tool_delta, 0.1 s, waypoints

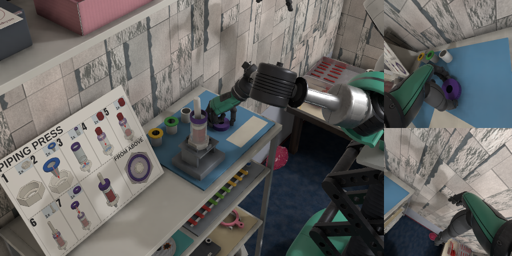R 273 727 1476, 0 100 0, -81 0 59, 96, tips 15 -12 123, 21 106 124, 4 106 125, -13 107 122, -28 104 102. L 87 1027 1213, 0 100 0, 100 0 1, 54, tips 15 -8 124, 24 -77 125, 6 -77 125, -10 -40 65, -21 -39 59. Camera 1051, 0 66 76, 100 1 0

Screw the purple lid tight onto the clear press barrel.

R500500500 L487495402500500471485t501485499i499507499m500509498r500500494l501499495
